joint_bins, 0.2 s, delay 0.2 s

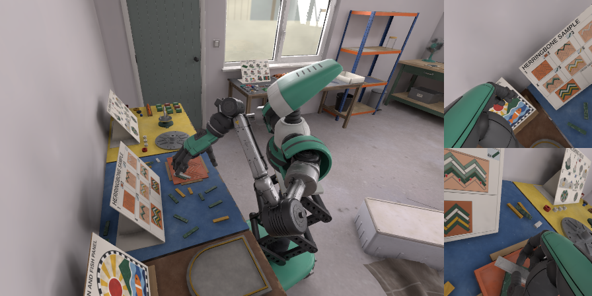R joints 76 31 -81 97 29 -87 103, 587 -86 48, 15 12 -98, 83 -55 6, 4, tips 18 33 107, 18 58 108, 6 45 63, -10 43 56, -22 41 51. L joints 93 64 -35 112 74 -115 44, 445 318 404, 0 0 -100, -98 -19 0, 96, tips 15 12 123, 21 -106 124, 4 -106 125, -13 -107 122, -28 -104 102. Torso joints 225. Base. Camera 383 881 837, -2 -84 -55, -100 1 3

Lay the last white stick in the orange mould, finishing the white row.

126 157 128 134 129 152 110 0 128 128 128 128 128 128 128 128 128 128 128 128 128 128 128 127 129 128 128 128 129 128 255 128 128 128 128 128 128 128 128 128 128 128 128 128 128 128 129 128 128 128
